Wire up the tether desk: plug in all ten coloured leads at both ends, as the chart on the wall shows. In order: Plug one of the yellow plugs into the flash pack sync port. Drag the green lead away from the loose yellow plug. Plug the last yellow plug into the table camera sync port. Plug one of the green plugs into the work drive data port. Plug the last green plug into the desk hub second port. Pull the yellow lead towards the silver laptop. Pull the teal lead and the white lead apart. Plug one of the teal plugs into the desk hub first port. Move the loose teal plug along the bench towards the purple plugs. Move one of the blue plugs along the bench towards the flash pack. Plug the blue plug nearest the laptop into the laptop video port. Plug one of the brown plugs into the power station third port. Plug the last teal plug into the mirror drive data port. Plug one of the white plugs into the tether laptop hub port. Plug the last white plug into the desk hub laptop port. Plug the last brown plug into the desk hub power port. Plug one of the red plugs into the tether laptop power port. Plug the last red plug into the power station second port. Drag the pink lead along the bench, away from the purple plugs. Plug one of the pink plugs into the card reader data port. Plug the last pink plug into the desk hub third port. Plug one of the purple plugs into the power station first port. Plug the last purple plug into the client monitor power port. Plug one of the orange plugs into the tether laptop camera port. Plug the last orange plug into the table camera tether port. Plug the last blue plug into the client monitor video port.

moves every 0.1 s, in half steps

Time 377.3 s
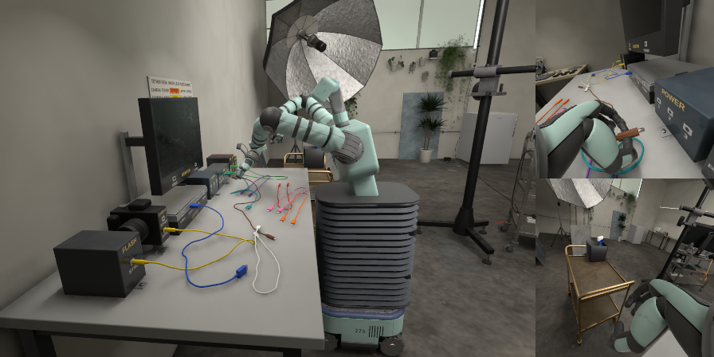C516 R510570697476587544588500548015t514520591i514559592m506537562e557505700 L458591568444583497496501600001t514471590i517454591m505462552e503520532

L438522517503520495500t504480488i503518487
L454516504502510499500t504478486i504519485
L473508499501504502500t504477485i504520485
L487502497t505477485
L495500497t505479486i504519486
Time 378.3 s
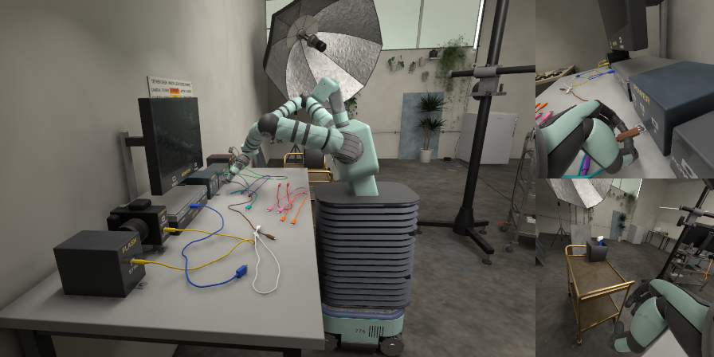C516 R510570697476587544588500548015t514520591i514559591m506537562e557505700 L448595570445584501503500600001t515472590i516454592m505462551e501526534

hold
hold
L496496499501504502500
L487496499502506506500
L485496500502506508500
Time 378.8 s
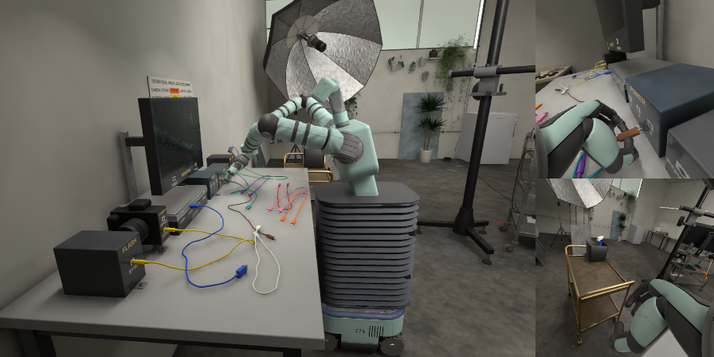C516 R510570697476587544588500548015t514520591i514559592m506537562e557505700 L446594570443582504506500600001t515472590i516454592m505462552e501526534

L487494499502504506500
L491494498501502504500
L495496497
L495498497
L494498500
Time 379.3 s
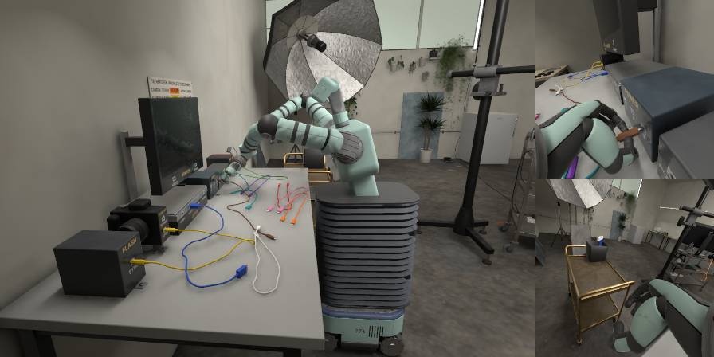C516 R510570697476587544588500548015t514520591i514559592m506537562e557505700 L444594570442581505507500600001t515472590i516454592m505462552e501527533

L492496500500496500500
L490496501500494500500t502486493i502512491
Lt504484492i503515490
Lt504482490i503516488
Lt505480488i504518487
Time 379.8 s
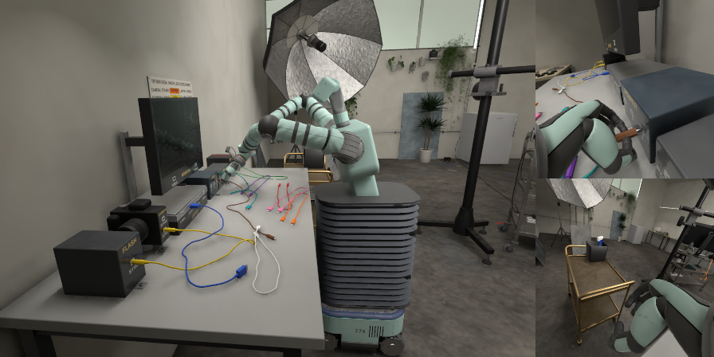C516 R510570697476587544588500548015t514520591i514559592m506537562e557505700 L443594570442581503505500600000t513471589i516454590m505462552e501527535

L494496500t506479487i505519486
L494496500500498500500t506478486i505520485
L496494501500496500500
L496494501500494500500
L492496502500494500500
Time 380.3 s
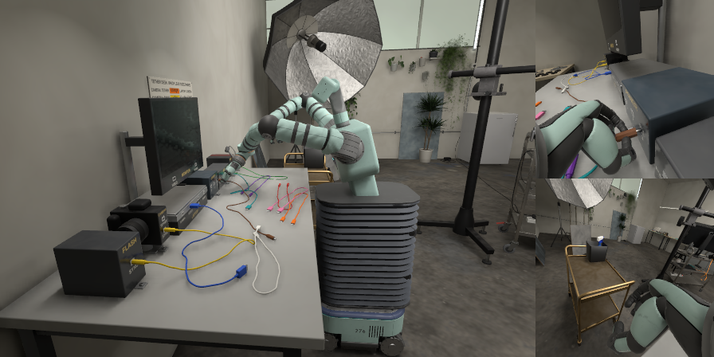C516 R510570697476587544588500548015t514520591i514559591m506537562e557505700 L443594571442581501501500600000t512470589i516454590m505462552e501528536

L488496503500494500500
hold
hold
Lt505483490i504516489
Lt505481487i504517486
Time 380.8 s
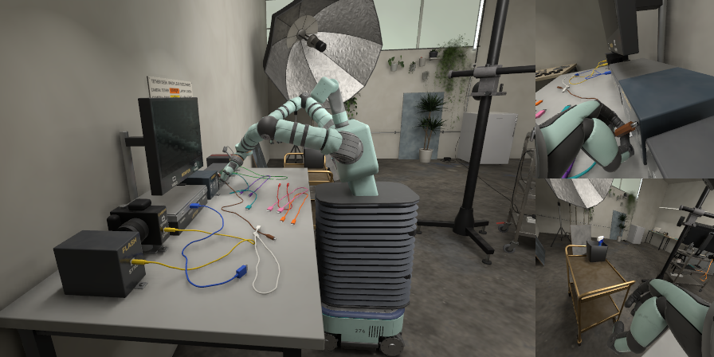C516 R510570697476587544588500548015t514520591i514559592m506537562e557505700 L441594571442581500499500600000t513465589i516459590m505462552e501528538

Lt506480486i505518485
Lt506479484i505519483
Lt506479484
Lt506478484i505519482
Li505519482
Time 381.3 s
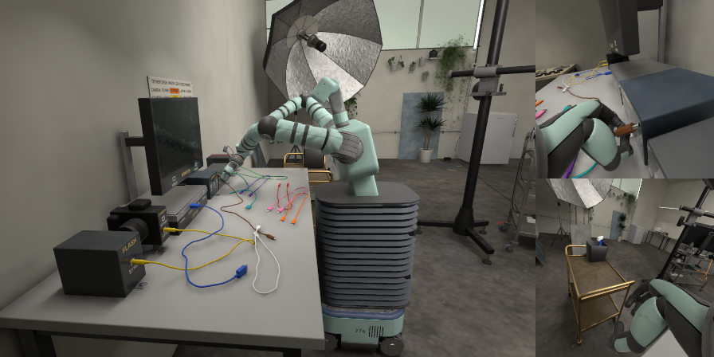C516 R510570697476587544588500548015t514520591i514559592m506537562e557505700 L441594571442581500499500600000t511464589i517461590m505462552e501528538

Lt507478483i505520481
Lt509481486i504515485
Lt508486491i502509494
Lt507491496i501504499
Lt507494498i500498504
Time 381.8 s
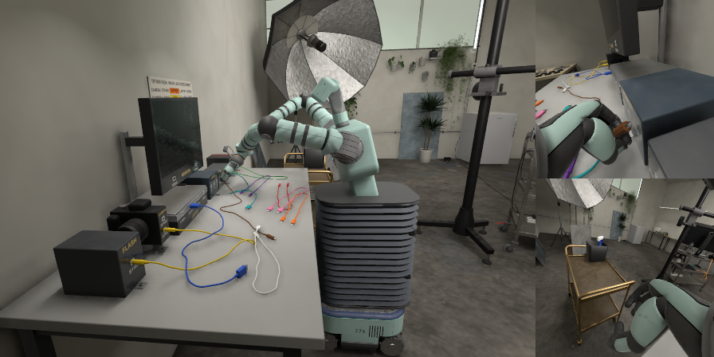C516 R510570697476587544588500548015t514520591i514559592m506537562e557505700 L441594571442581500499500600000t510454586i519474581m505462552e501528538

Lt507492495i500500501
Lt508490492i501502498
Lt509488490i501504496
Lt509488489i501504495
Lt509488489i501505495
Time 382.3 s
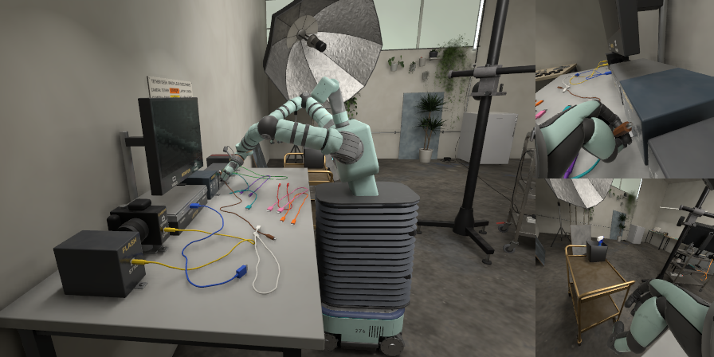C516 R510570697476587544588500548015t514520591i514559592m506537562e557505700 L441594571442581500499500600000t510452585i519474581m505462552e501528538

hold
Li501504497
Lt508492493i501501500
L512494497t506496496i500498502m500500499
L531492494t506497497i500497502
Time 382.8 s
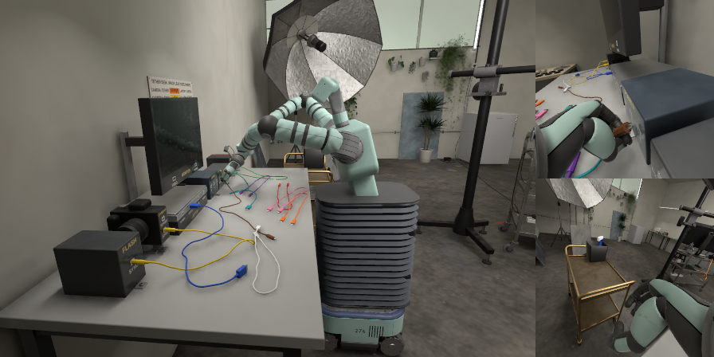C516 R510570697476587544588500548015t514520591i514559592m506537562e557505700 L443593571441581500499500600000t510452585i519474581m505461551e501528538

L554490494t506499499i499495504m501500500
L579488495499502498500t506497497i499497503m500500501
L595488497499504498500t507495495i500499501
L598496503499506496500t507493493i500501499
L598502509501506496500t508491492i501502499m500501501
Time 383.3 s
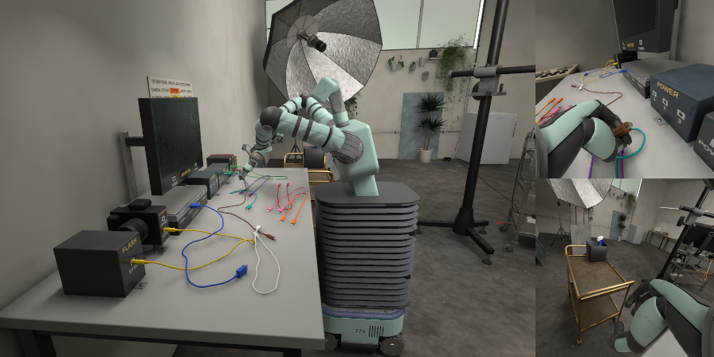C516 R510570697476587544588500548015t514520591i514559592m506537562e557505700 L466592571442582502504500600000t510452585i519474581m505461551e504519533

L598504511501504496500t508490490i501503497
L599504513499504496500t508489489i501503497e500500515
L599504513499506496500t508489490
L592514512499506496500
L581532509499504496500
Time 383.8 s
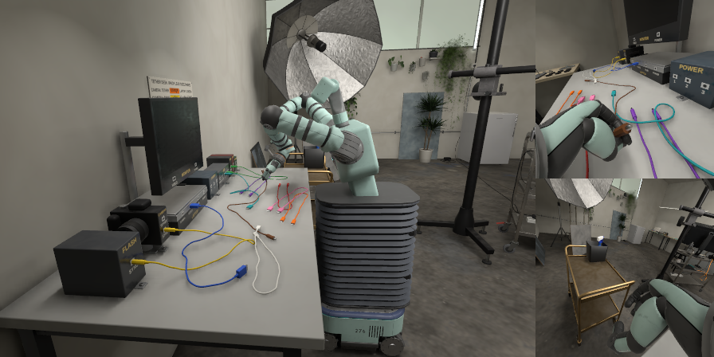C516 R510570697476587544588500548015t514520591i514559592m506537562e557505700 L492595574444583505509500600000t511450585i519475580m505462552e504519538

L560546507499504496500
L530546502
L508536500
L501524498t508491492i501502499
L501512498t507495495i500499502
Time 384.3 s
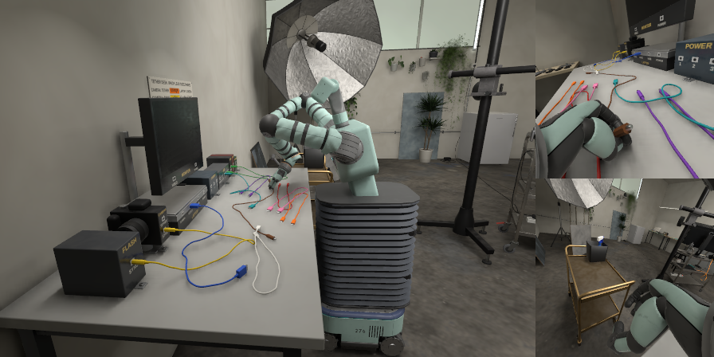C516 R510570697476587544588500548015t514520591i514559591m506537562e557505700 L497605575445584505510500599000t511450585i519475580m505462552e502527544

L504504499t507496496i500498502
hold
L501500498i500499501
Lt507495495
hold
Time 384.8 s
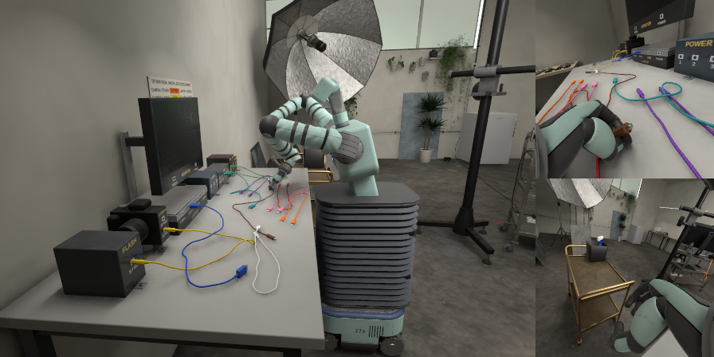C516 R510570697476587544588500548015t514520591i514559592m506537562e557505700 L497606575445584506511500599000t511451586i520474581m505462552e502528544

hold
Lt506497496i499497503m500500501
Lt503507502i498487508m500502503
Lt502520505i496478510m500502506
Lt502526506i497471511m500501510
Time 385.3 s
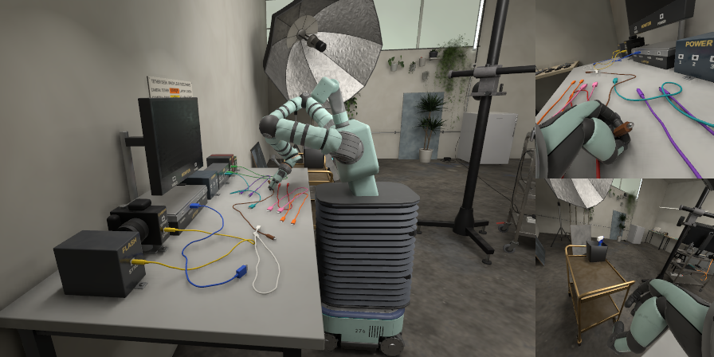C516 R510570697476587544588500548015t514520591i514559592m506537562e557505700 L498606575445584506511500599000t509458587i518467584m505464555e502528544

Lt503528506i497472510
Lt504520505i497479506m500499506
Lt504511501i498492501m500499503
Lt503506500i499498500m500499501
hold
